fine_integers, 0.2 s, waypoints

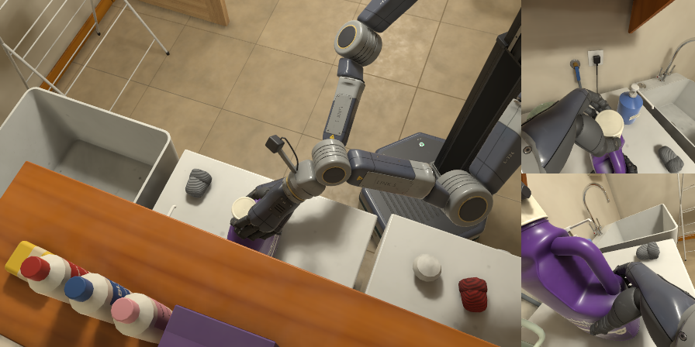R 706 111 90, 62 62 -48, 71 -71 1, 81, tips 15 -6 125, 21 90 126, 4 90 126, -12 89 122, -28 89 109. L 731 140 281, 42 -48 -77, -78 -63 -3, 51, tips 14 -14 124, 20 -79 125, 4 -79 125, -12 -74 121, -28 -76 109. Camera 733 517 1214, -6 -43 -90, -92 37 -11
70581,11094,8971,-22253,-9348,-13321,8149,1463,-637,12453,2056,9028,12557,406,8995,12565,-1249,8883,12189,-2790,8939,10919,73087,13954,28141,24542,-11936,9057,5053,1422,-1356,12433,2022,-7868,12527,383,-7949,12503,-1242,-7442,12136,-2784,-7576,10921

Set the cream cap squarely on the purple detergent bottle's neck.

70757,11084,8970,-22276,-9308,-13258,6674,1554,2051,12744,2004,7002,12465,462,7989,12458,-1258,8270,12138,-2789,8950,10921,73096,13915,27971,21635,-15374,8067,3542,1536,-4795,11611,1965,-6032,12211,416,-6837,12312,-1195,-7032,12075,-2779,-7562,10921
